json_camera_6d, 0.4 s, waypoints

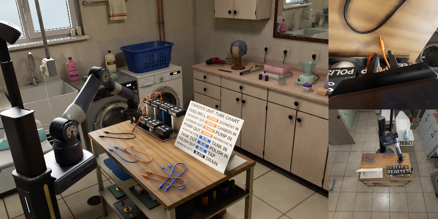R -208 93 2131, 2 81 59, -88 -26 39, 28. Base. Camera 935, -6 -92 -37
{"arm": {"position": [-0.208, 0.093, 2.131], "rotation": [-0.471, 0.531, -0.704, -0.882, -0.264, 0.391], "gripper": 0.028}, "base": [0.000, 0.000, 0.000]}

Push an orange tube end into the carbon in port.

{"arm": {"position": [-0.213, 0.086, 2.123], "rotation": [-0.470, 0.532, -0.704, -0.882, -0.249, 0.401], "gripper": 0.028}, "base": [0.000, 0.000, 0.000]}
